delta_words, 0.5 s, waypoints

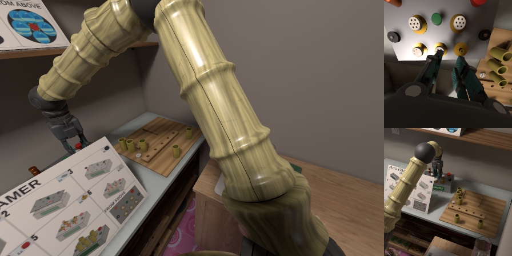R -469 406 432, 0 100 0, 59 0 81, 32. Base. Camera 574, 0 56 83, 100 0 0

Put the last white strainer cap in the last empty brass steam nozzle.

R right 89 down 19 away 64 ccw 30 B500500500
